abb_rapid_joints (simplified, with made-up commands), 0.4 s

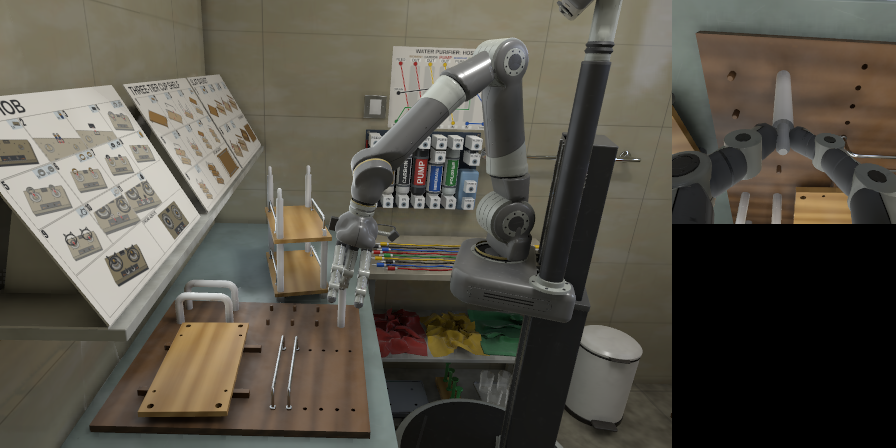R joints -28 6 14 127 -20 43 -74, 405 284 150, 18 7 -98, -37 93 0, 6, tips 0 -17 175, 30 122 159, 0 13 178, -30 122 159. Torso joints 694. Camera 68 1226 647, 34 -88 -33, -93 -37 3
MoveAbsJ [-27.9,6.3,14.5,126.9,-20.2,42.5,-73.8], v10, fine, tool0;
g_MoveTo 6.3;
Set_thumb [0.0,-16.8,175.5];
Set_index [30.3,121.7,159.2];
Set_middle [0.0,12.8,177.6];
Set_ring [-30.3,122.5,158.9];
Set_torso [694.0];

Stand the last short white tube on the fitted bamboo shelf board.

MoveAbsJ [-26.9,2.9,14.6,124.8,-19.4,48.7,-78.6], v100, fine, tool0;
g_MoveTo 0.0;
Set_thumb [0.0,-8.2,172.1];
Set_index [30.3,109.0,169.1];
Set_middle [0.0,-0.5,172.3];
Set_ring [-30.3,109.4,169.0];
